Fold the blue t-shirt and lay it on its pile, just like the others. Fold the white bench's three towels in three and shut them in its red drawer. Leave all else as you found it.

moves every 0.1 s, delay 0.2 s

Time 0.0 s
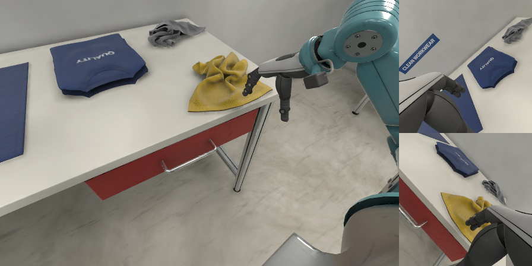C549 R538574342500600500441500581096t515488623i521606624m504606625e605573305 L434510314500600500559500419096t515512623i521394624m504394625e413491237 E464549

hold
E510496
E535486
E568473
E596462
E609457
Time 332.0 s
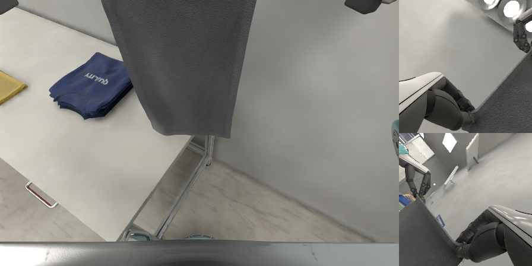C556 R521527349452571552452429552000t513538625i521552626m504549626e596568294 L458527351536570561464571439000t514463625i520450625m505451626e377549278 E500556

L498499497500500500500 B473516488
R499498497500500500500 B464522484
B457527481
B451531478
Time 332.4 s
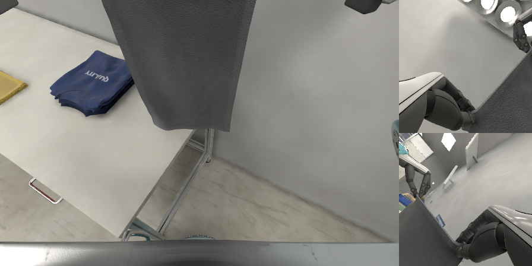C556 R521527349452571552452429552000t513538625i521552626m504549626e597568296 L458527351536571561464571439000t514463625i520450625m505451626e378549279 E500556

B447533476
B445535475
R500500499 B445535475
B447533476
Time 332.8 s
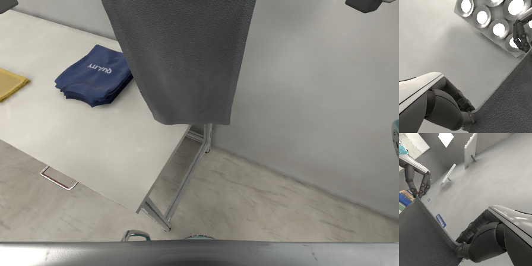C556 R521527349452571552452429552000t513538625i521552626m504549626e596568294 L458527351536571561464571439000t514463625i520450625m505451626e377549278 E500556

B451531477
B456527480
B463523483
B471518487
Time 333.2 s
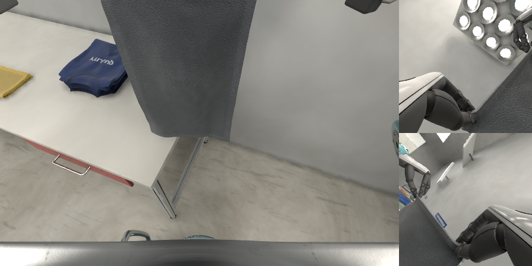C556 R521527349452571552452429552000t513538625i521552626m504549626e597568294 L458527351536571561464571439000t514463625i520450626m505451626e377549278 E500556

B481512491
B490506495
B497504498
B498507498
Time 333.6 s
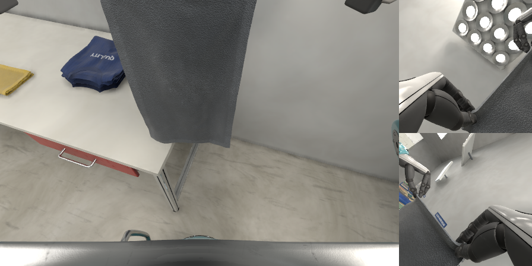C556 R521527349452571552452429552000t513538625i521552626m504549626e597568294 L458527351536570561464571439000t514463625i520450626m505451626e378549279 E500556

B495515495
B491523491
B488531488
B486538486
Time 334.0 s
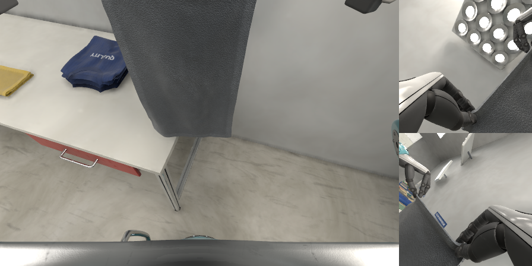C556 R521527349452571552452429552000t513538625i521552626m504549626e597568294 L458527351536571561464571439000t514463625i520450626m505451626e378549278 E500556

B484545484
B482550482
B480554480
B479558479
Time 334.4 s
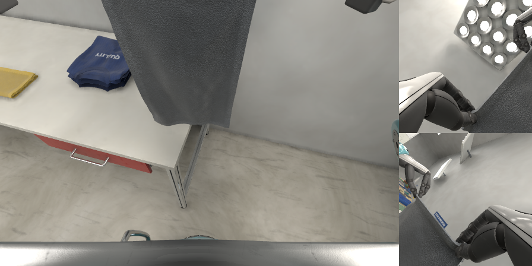C556 R521527349452571552452429552000t513538625i521551626m504549626e598568295 L458527351536571561464571439000t514463625i520450626m505451626e379549278 E500556

B478562478
B477564477
B477565476
B477566476
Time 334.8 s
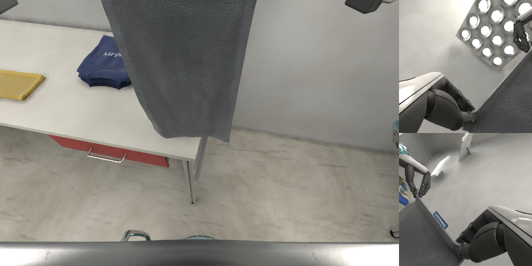C556 R521527349452571552452429552000t513538625i521551626m504549626e599568296 L458527351536571561464571439000t514463625i520450626m505451626e380549278 E500556

B477565476
B478564476
B478562477
B479559479
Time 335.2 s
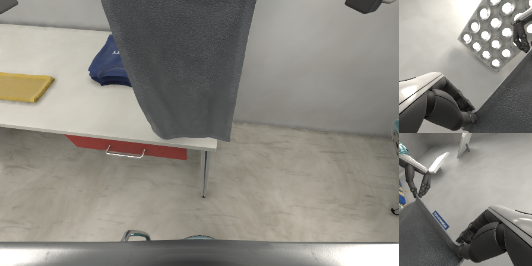C556 R521527349452571552452429552000t513538625i521551626m504550626e599568296 L458527351536571561464571439000t514463625i520450626m505451626e380549278 E500556

B481554481
B483549482
B484544484
B486538486
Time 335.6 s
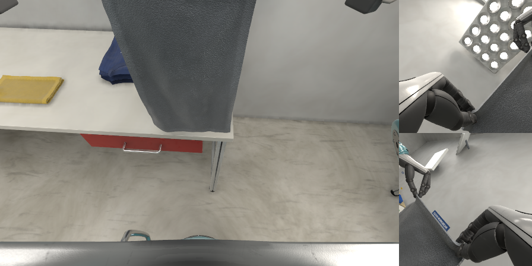C556 R521527349452571552452429552000t513538625i521551626m504550626e597568294 L458527351536571561464571439000t514463625i520450626m505451626e378549278 E500556

B489531488
B491523491
B494516494
B497508497
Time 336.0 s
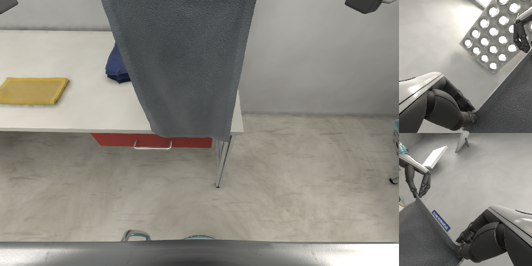C556 R521527349452571552452429552000t513538625i521551626m504550626e597568294 L458527351536571561464571439000t515463625i520450626m505451626e378549278 E500556

hold
hold
hold
hold
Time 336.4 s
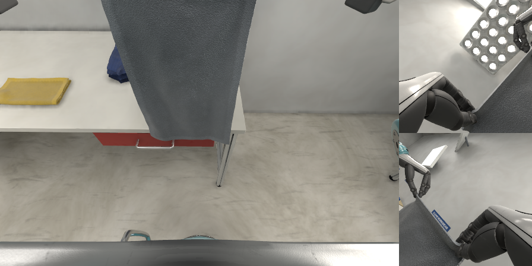C556 R521527349452571552452429552000t513538625i521551626m504550626e597568294 L458527351536571561464571439000t515463625i520450626m505451626e377549278 E500556

hold
hold
hold
hold
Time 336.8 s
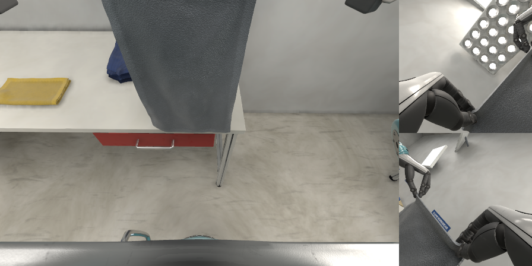C556 R521527349452571552452429552000t513538625i521551626m504550626e597568294 L458527351536571561464571439000t515463625i520450626m505451626e377549278 E500556

hold
hold
hold
hold
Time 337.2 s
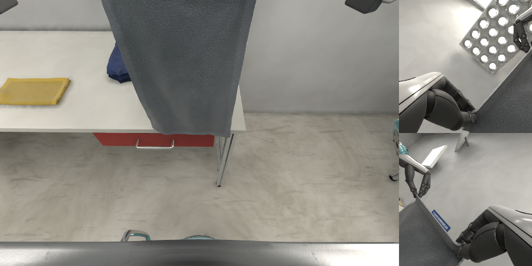C556 R521527349452571552452429552000t513538625i521551626m504550626e597568294 L458527351536571561464571439000t515463625i520450626m505451626e377549278 E500556

hold
hold
R500500500
hold
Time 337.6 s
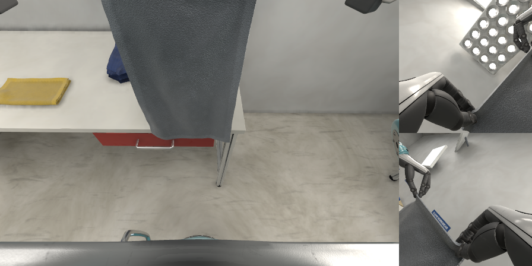C556 R521527349452571552452429552000t513538625i521551626m504550626e597568294 L458527351536571561464571439000t515463625i520450626m505451626e377549278 E500556

hold
hold
hold
hold
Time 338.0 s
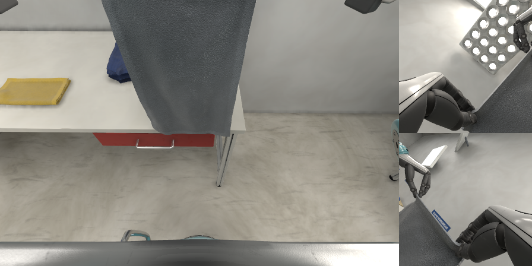C556 R521527349452571552452429552000t513538625i521551626m504550626e596568294 L458527351536571561464571439000t515463625i520450626m505451626e377549278 E500556

hold
hold
hold
hold
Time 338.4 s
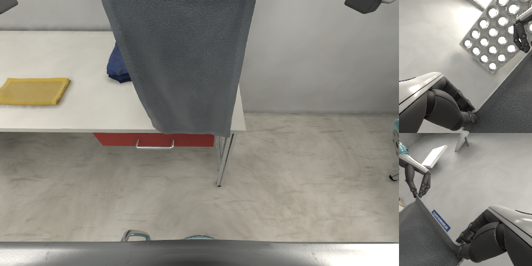C556 R521527349452571552452429552000t513538625i521551626m504550626e596568294 L458527351536571561464571439000t515463625i520450626m505451626e377549278 E500556

hold
hold
hold
hold
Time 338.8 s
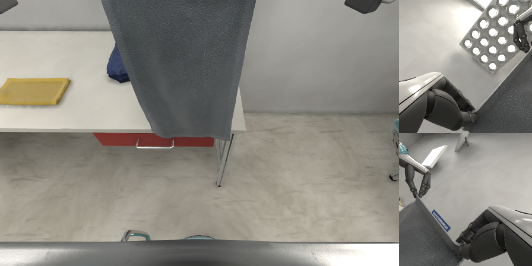C556 R521527349452571552452429552000t513538625i521551626m504550626e596568294 L458527351536571561464571439000t515463625i520450626m505451626e377549278 E500556

hold
hold
hold
hold
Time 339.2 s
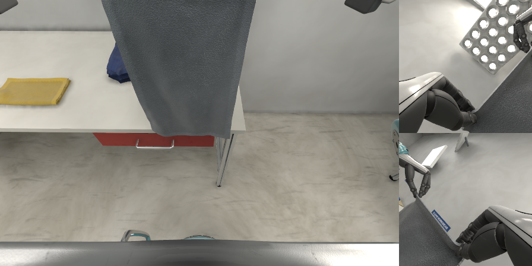C556 R521527349452571552452429552000t513538625i521551626m504550626e596568294 L458527351536571561464571439000t515463625i520450626m505451626e377549278 E500556

hold
hold
hold
R502502499 L502502499
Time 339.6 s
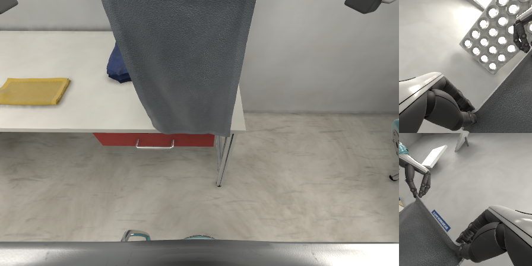C556 R521527349452571552452429552000t513538625i521551626m504550626e596568294 L458527351536571561464571439000t515463625i520450626m505451626e377549278 E500556

R505505499 L504505498499501500500
R507508498499500499500 L506508496499501501500
R507509498 L507509496499502501500
R508511497499499499500 L508512496499502501500
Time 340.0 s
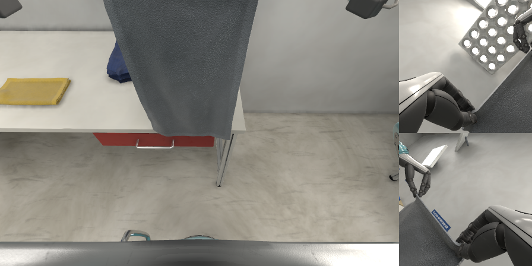C556 R523529349452571552452429552000t513538625i521551626m504550626e597569293 L459528350536571560464570439000t515463625i520450626m505451626e378550278 E500556

R510514497498499498500 L509514495498502501500
R512517498498499498500 L510517495498502501500
R512520499498499498500 L510520497498503502500
R510523500498500498500 L510523499498502502500
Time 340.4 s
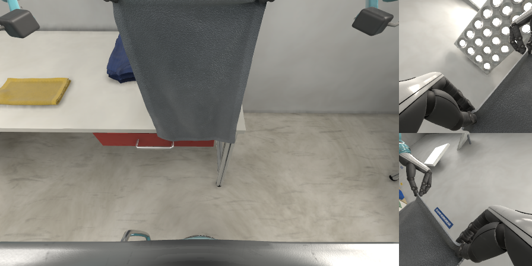C556 R526534347453573550450432553000t513538625i521551626m504550626e601571289 L463534348537573558461568438000t515463625i520450626m505451626e378552279 E500556

R510525500498501498500 L510525500498501501500
R509526500 L509526500498500501500
R509526501498501499500 L508526501498500501500
R508525501498502498500 L507525501498500501500
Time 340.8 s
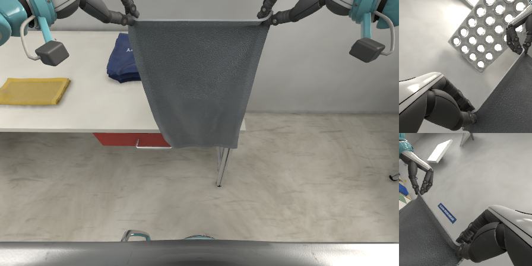C556 R531544347455575548449434555000t513538625i521551626m504550626e605575282 L467544348537575555458566437000t515463625i520450626m505451626e380556279 E500556

R507525502 L506525501498500501500
R505522501499501498500 L505522501498500501500
R503519501 L504519501499500501500
R502516501499501499500 L502516501499500501500
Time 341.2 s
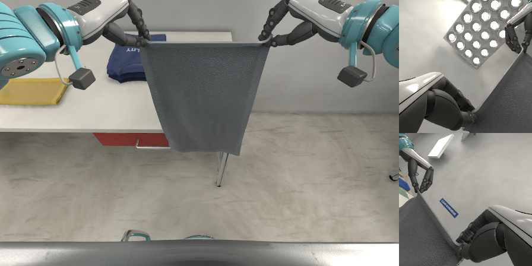C556 R534555348457577547448436557000t513538625i521551626m504550626e608580275 L470555348535577553457563435000t515463625i520450626m505451626e382562279 E500556

R502514501 L501514501499500501500
R501511501499500499500 L501511501
R501509501 L501508501
L500504501
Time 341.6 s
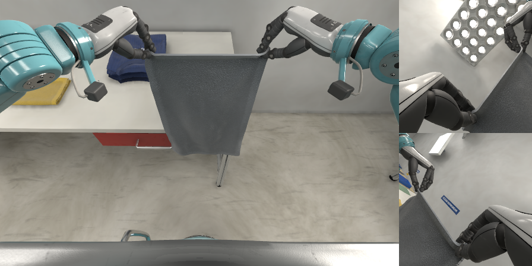C556 R535562348459578547448438559000t513538625i521551626m504550626e608583271 L472562349534579552457562435000t515463625i520450626m505451626e383566278 E500556

hold
hold
hold
hold
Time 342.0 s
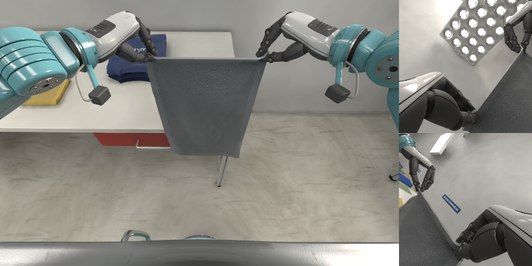C556 R535563348459579546448438559000t513538625i521551626m504550626e608583271 L472563349534578552457562435000t515463625i520450626m505451626e383566278 E500556

hold
hold
hold
hold
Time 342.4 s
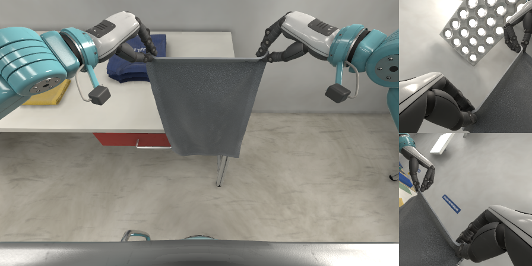C556 R535563348459579546448438559000t513538625i521551626m504550626e608583271 L472563349534578552457562435000t515463625i520450626m505451626e383566278 E500556

hold
hold
hold
hold
hold
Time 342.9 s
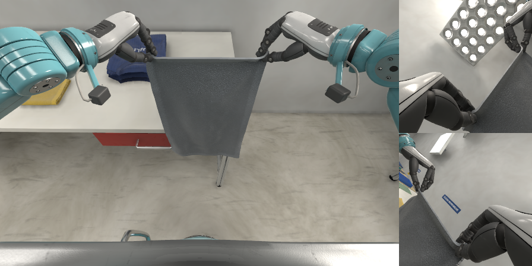C556 R535563348459579546448438559000t513538625i521551626m504550626e608583271 L472563349534578552457562435000t515463625i520450626m505451626e383566278 E500556

hold
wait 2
B502501500
B510500499
B524499499
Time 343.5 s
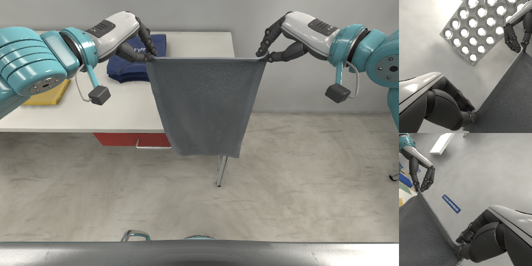C556 R535563348459579546448438559000t513538625i521551626m504550626e608583271 L472563349534578552457562435000t515463625i520450626m505451626e383566278 E500556

B539499499
B550499499
B556499498
B558498498
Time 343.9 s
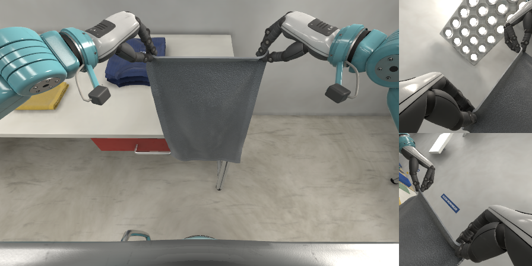C556 R535563348459578546448438559000t513538625i521551626m504550626e608583272 L472563349534578552457562435000t515463625i520450626m505451626e383566279 E500556

B555498498
B548498498
B537499499
L499499497 B523500499
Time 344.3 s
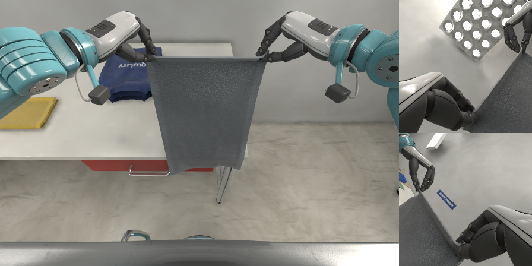C556 R535563348459579546448438559000t513538625i521551626m504550626e608583272 L472563349534579552457562434000t515463625i520450626m505451626e383566280 E500556

L499499496500500500500
hold
hold
hold
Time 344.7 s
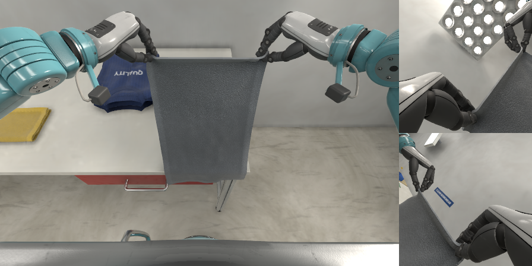C556 R535563348459579546448438559000t513538625i521551626m504550626e608583270 L472564349534579551457562434000t515463625i520450626m505451626e383566277 E500556

hold
L500500501
hold
hold
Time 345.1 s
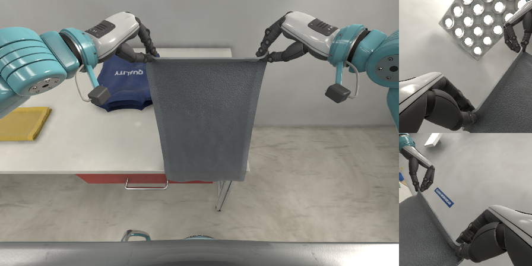C556 R535563348459579546448438559000t513538625i521551626m504550626e608583270 L471563349534579551457562434000t515463625i520450626m505451626e383566277 E500556

hold
hold
hold
hold
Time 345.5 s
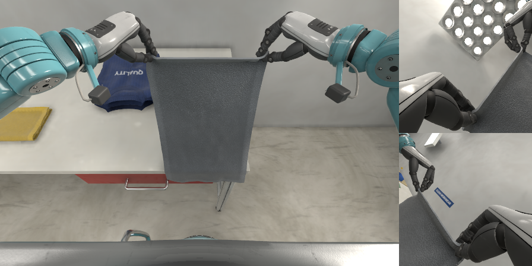C556 R535563348459579546448438559000t513538625i521551626m504550626e608583271 L472563349534579551457562434000t515463625i520450626m505451626e383566278 E500556

R500500500 L500500500
hold
hold
hold
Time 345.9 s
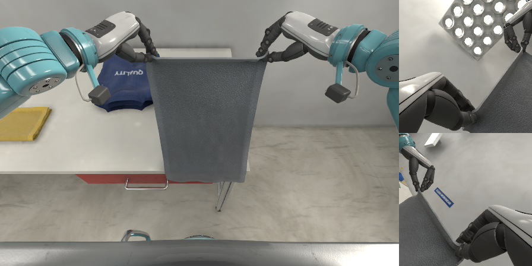C556 R535563348459579546448438559000t513538625i521551626m504550626e608583271 L472563349534579551457562434000t515463625i520450626m505451626e383566278 E500556

hold
hold
hold
hold
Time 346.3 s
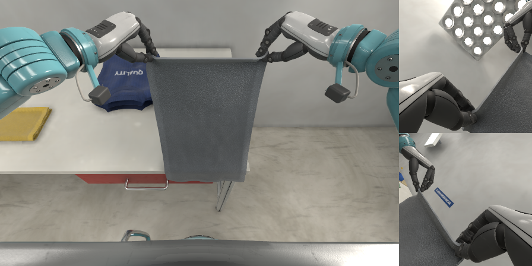C556 R535563348459579546448438559000t513538625i521551626m504550626e608583271 L472563349534579551457562434000t515463625i520450626m505451626e383566278 E500556

hold
hold
hold
hold
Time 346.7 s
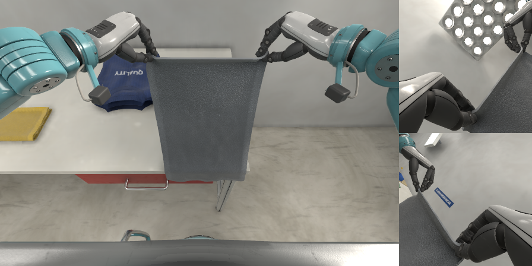C556 R535563348459579546448438559000t513538625i521551626m504550626e608583271 L472563349534579551457562434000t515463625i520450626m505451626e383566278 E500556

R500502502 L499502502
R500504505 L499503505500499500500
R500505507 L499505506
R500504507501500501500 L499505507501499500500
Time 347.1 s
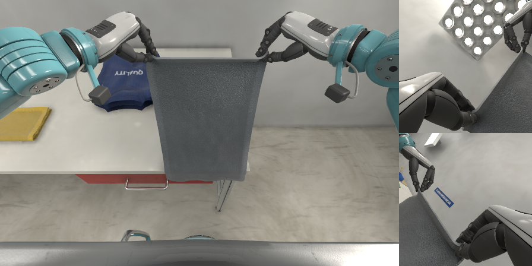C556 R535564349459579546448438559000t513538625i521551626m504550626e608583271 L471564350534579552457562434000t515463625i520450626m505451626e383567278 E500556

R499505508 L499506507501499500500
R499507509 L500506508501498499500
R500508510500501500500 L499507510501498499500
R500509511501501500500 L499509511501498500500
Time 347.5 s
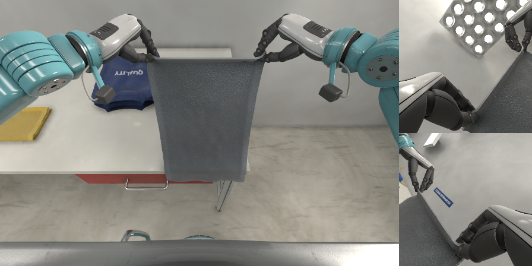C556 R534566352458578547448437558000t513538625i521551626m504550626e606584272 L471566353533578553458562434000t515463625i520450626m505451626e385569278 E500556

R499509513 L499510513501498500500
R499511515501501501500 L499510514501497499500
R499512516 L498512515501497499500
R500514517501501501500 L498514516501497500500
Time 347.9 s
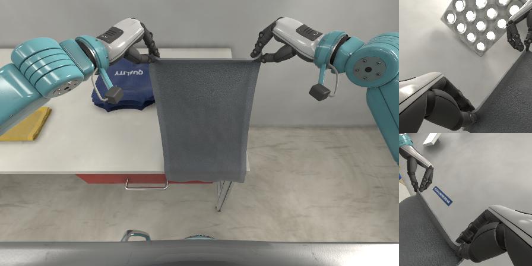C556 R534570357458577548449436558000t513538625i521551626m504550626e604586273 L471570358532577555461564434000t515463625i520450626m505451626e387572279 E500556

R499514518 L499515517502497500500
R499516519501501501500 L499516518502496499500
R499517520502501501500 L499517519501496499500
R499517520502501501500 L498517520501496499500
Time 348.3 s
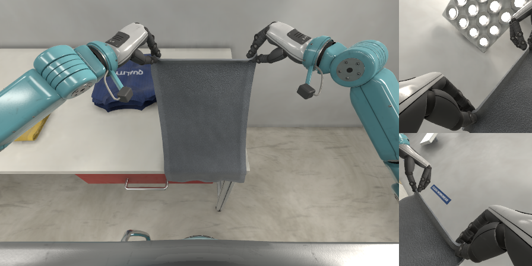C556 R533576365458576549451435558000t513538625i521551626m504550626e601587274 L470576365530576558464565433000t515463625i520450626m505451626e391577279 E500556

R499518520 L499518520502496499500
R499518520501501501500 L499518521502496499500
R500519520501501501500 L499518520501496500500
R500519520501501501500 L499518519501496500500
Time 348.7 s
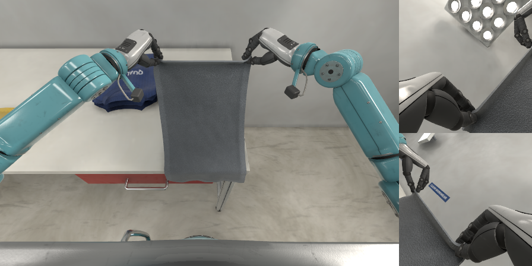C556 R533582373457575551452433557000t513538625i521551626m504550626e598588276 L470582372528574561469567432000t514463625i520450626m505451626e396581280 E500556

R499518519501501500500 L499518519502496500500
R499518518501501500500 L499518518502496499500
R499517517501501501500 L499517517501496499500
R500516516501501501500 L499516515501496500500
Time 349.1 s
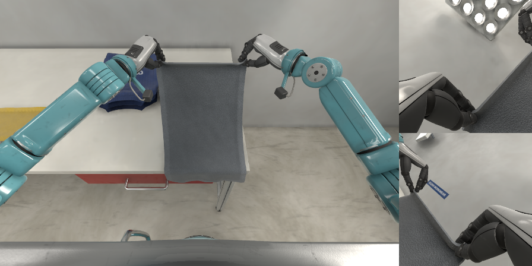C556 R533590381457573552454432557000t513538625i521551626m504550626e594588280 L469590381525573564473568432000t514463625i520450626m505451626e402585281 E500556

R500515515 L499514514501497500500
R500513513501501500500 L500514513501497500500
R499512511 L500512512501497500500
R499511510 L499511510
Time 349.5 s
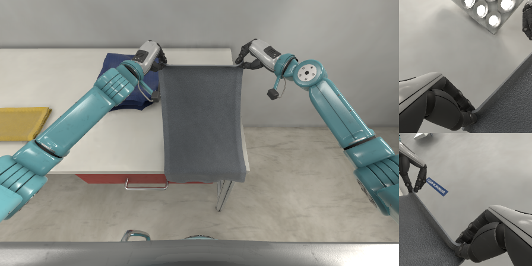C556 R532597388456572554455431556000t513538625i521551626m504550626e589588283 L469597388522572566477569432000t514463625i520450626m505451626e409589282 E500556

R500510509501500501500 L499510509501498500500
R500509508 L500508508
R500508507500501500500 L500508507500498500500
R500506506 L500507506
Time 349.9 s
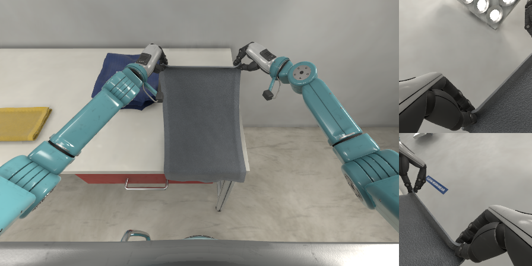C556 R532603393456571555456430556000t513538625i521551626m504550626e583589286 L469603393520571568480570432000t514463625i520450626m505451626e416592283 E500556

R500506505 L500506505500498500500
R500506505501500500500 L500505504
hold
L499501501
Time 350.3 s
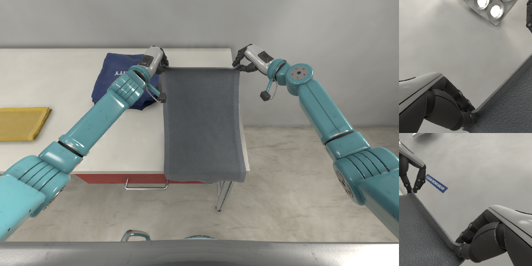C556 R532605396457571555456430556000t513538625i521551626m504550626e579588288 L469605396518571568481570431000t514463625i520450625m505451626e420592284 E500556

hold
L500500500
hold
hold
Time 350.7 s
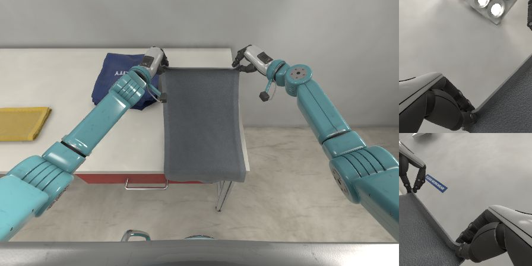C556 R532606396456571556456429555000t513538625i521551626m504550626e579588288 L469606396518571568481570431000t514463625i520450625m505451626e420592284 E500556

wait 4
R500502500 L500502500
R500509501e493513499 L500509500e504512498
R500518501e490525499 L500518501e507525497
R500527501499500500500e491531499 L499526501e508532497
R501528501e493530499 L499527501e509532496
